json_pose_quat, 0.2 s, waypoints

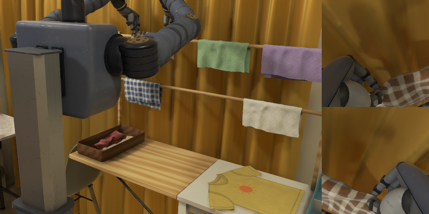R 712 -3 595, 8 20 -98, 99 -12 5, 0, tips 15 40 124, 16 55 125, 7 45 63, -10 43 56, -22 42 51. L 734 197 595, 3 -21 -98, -99 11 -5, 0, tips 15 -40 123, 16 -55 124, 7 -45 63, -10 -43 56, -22 -42 51. Base. Camera -715 -689 680, 86 43 -28, 46 -89 4
{"right": {"position": [0.712, -0.003, 0.595], "rotation": [0.049, -0.741, -0.663, -0.096], "gripper": 0.000, "thumb": [0.015, 0.040, 0.124], "index": [0.016, 0.055, 0.125], "middle": [0.007, 0.045, 0.063], "ring": [-0.010, 0.043, 0.056], "little": [-0.022, 0.042, 0.051]}, "left": {"position": [0.734, 0.197, 0.595], "rotation": [0.061, 0.660, -0.743, 0.090], "gripper": 0.000, "thumb": [0.015, -0.040, 0.123], "index": [0.016, -0.055, 0.124], "middle": [0.007, -0.045, 0.063], "ring": [-0.010, -0.043, 0.056], "little": [-0.022, -0.042, 0.051]}, "base": [0.000, 0.000, 0.000]}

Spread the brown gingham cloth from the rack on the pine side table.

{"right": {"position": [0.711, -0.003, 0.598], "thumb": [0.016, 0.048, 0.121], "index": [0.018, 0.046, 0.121]}, "left": {"position": [0.734, 0.197, 0.597], "rotation": [0.060, 0.659, -0.744, 0.091], "thumb": [0.016, -0.048, 0.120], "index": [0.017, -0.047, 0.121], "middle": [0.006, -0.045, 0.063], "little": [-0.021, -0.042, 0.051]}}
